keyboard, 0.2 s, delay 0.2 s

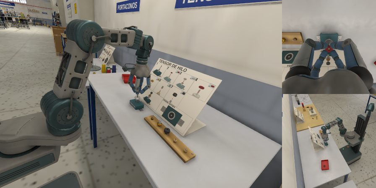R 22 311 673, 0 100 0, 23 0 97, 18, tips 0 -18 156, 18 0 156, 0 19 156, -19 0 156. Base. Camera 415, 5 44 90, 99 -12 0

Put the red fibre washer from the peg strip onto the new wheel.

> f3 x15
